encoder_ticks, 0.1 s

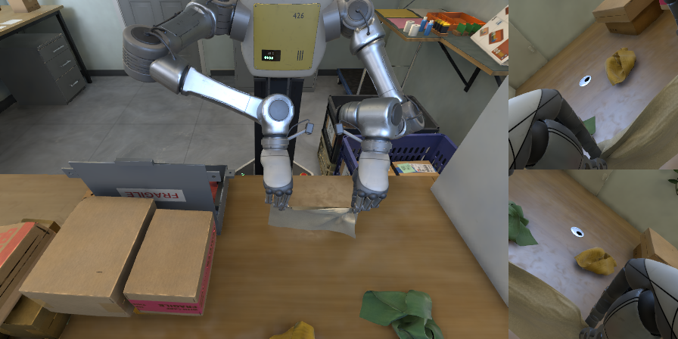R joints 85 40 -96 108 44 -68 99, 673 -23 154, 0 0 -100, 100 4 0, 0, tips 17 43 133, 18 59 134, 7 49 68, -11 46 61. L joints 39 32 -33 111 26 -91 43, 675 170 152, 0 0 -100, -99 12 0, 0, tips 17 -43 133, 18 -59 134, 7 -49 68, -11 -47 60. Torso joints 695. Base. Camera 1099 -71 682, -72 -3 -69, -3 100 -1
3014,2499,961,3276,2550,1271,3179,0,17,43,133,18,59,134,7,49,68,-11,46,61,2486,2407,1678,3306,2348,1012,2535,0,17,-43,133,18,-59,134,7,-49,68,-11,-47,60,695,0,0,2048

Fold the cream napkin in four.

3009,2485,962,3215,2556,1305,3146,0,18,54,129,19,49,131,7,49,68,-11,46,61,2509,2395,1672,3238,2346,1053,2518,0,17,-52,131,19,-51,131,7,-48,68,-11,-47,60,698,0,0,2048
